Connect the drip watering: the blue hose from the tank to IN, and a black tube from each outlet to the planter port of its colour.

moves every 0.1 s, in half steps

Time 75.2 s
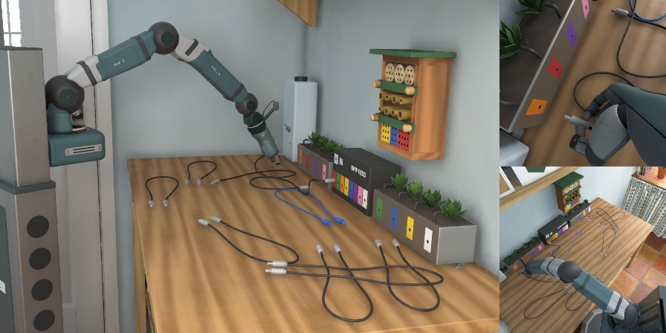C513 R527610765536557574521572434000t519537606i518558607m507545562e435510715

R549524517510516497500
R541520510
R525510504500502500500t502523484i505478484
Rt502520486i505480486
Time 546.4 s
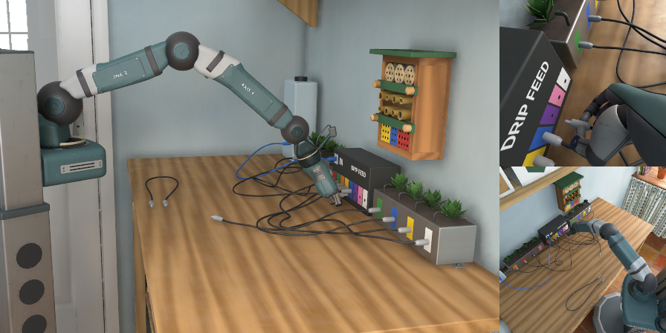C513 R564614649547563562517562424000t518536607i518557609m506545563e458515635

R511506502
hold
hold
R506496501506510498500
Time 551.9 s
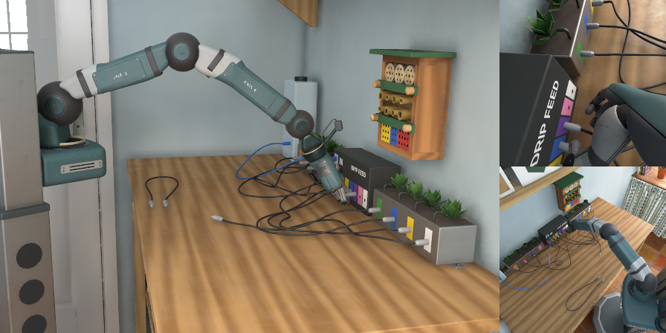C513 R567608648554559560511566426033t516514608i516580609m506544577e458516635

R441460486
R442462488501502502500m500499498
R450466489
R460474492
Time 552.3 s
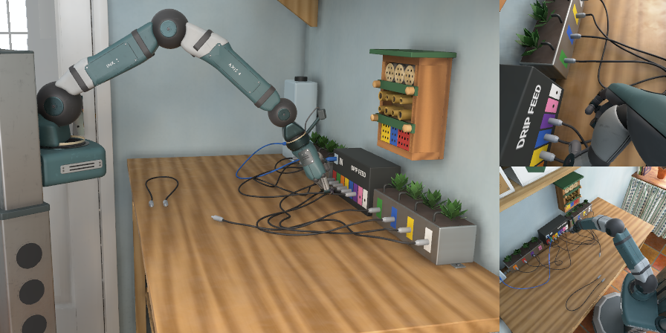C513 R556600645555559559510566426032t516514608i516580609m506543574e451502633

R478486496500500500500
hold
R500500500
hold
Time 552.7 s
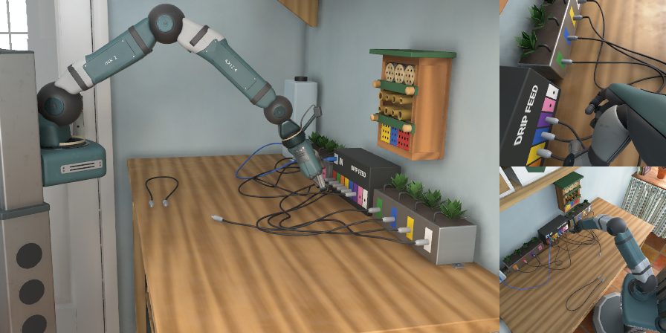C513 R554599645555559559510566426032t516514608i516580609m506543574e448499633

R496500501500500503500t501505498i501494498
R477502502501502509500t501508499i500497499
R454502504502506516500t501512498i502488497m500500498
R426502506503508525500t500504500i500495500m500501500
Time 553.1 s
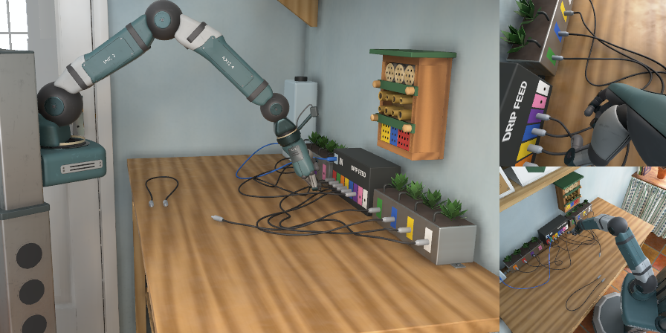C513 R547600645552562559503567426020t517523607i517572607m506543573e447496633

R410506508504510529500t500501500i501495500
R401506510502510533500t500499500i500497501m500500501
R397506510501510536500
R397506510501510536500t500503500
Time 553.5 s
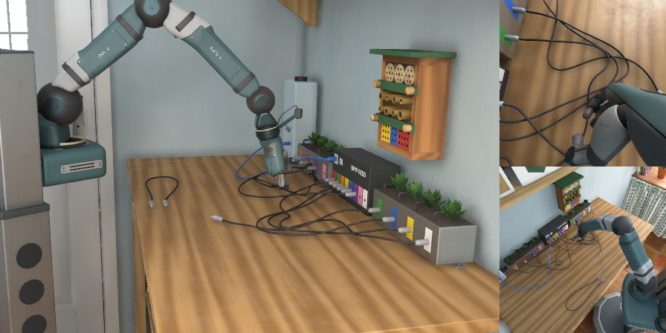C513 R526601647541572556481567428018t517523607i517568608m506543574e440489634

R395506509500512537500t500505498i501494498
R394508510498510536500t502515495i503485493m500500497
R395508511497510537500t500503499i500497499m500501500
R397508510497510537500t500498501i499505502m500500501
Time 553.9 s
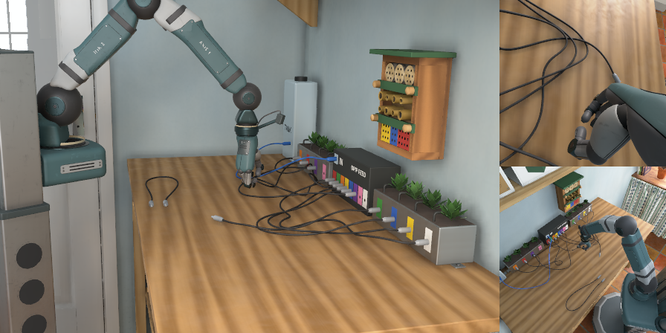C513 R504603649526581552460559430005t517532604i519559605m506544573e434484636

R395506509494510536500
R395506509494508536500
R397506510491506536500
R397508510491506536500
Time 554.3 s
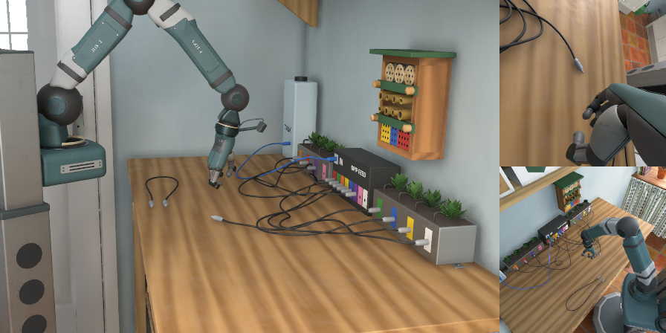C513 R482605650509588547443543430014t517527606i517567608m506543574e431481638

R397508507488506535500
R399508506487504534500
R400508508487502534500
R407512508485500530500
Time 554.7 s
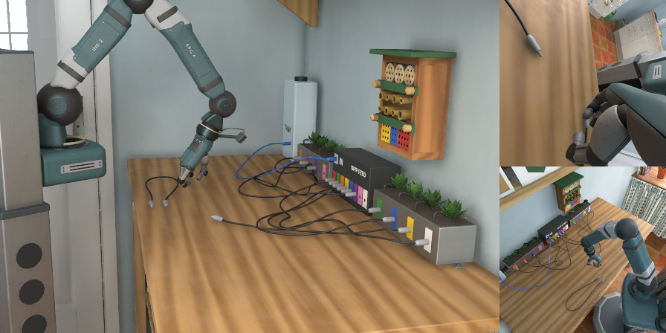C513 R460606652489591539433522429014t517527606i517567608m506543574e429481641

R414518507485500528500
R425526505488498524500
R436530504488498521500
R448530503490498517500
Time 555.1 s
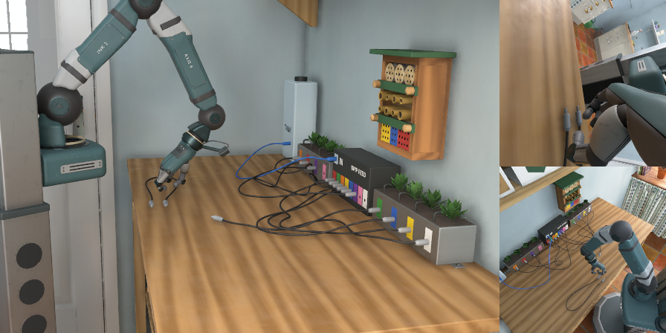C513 R444612653474592530432504427014t517527606i517567608m506543574e432484646

R461526504492498513500
R478516501
R492506499
hold
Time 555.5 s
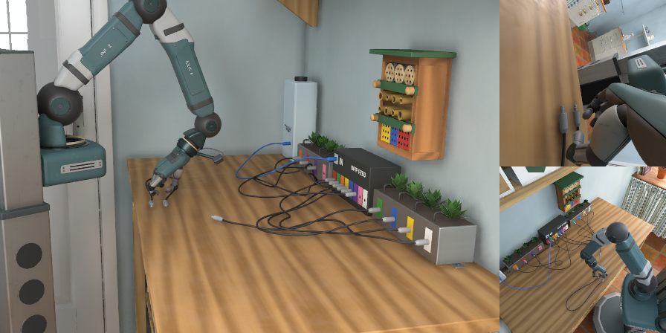C513 R440615653470591527432500426014t517527606i517567608m506543574e434486649

hold
R508518497500502500500
R513534491500504500500
R511540492
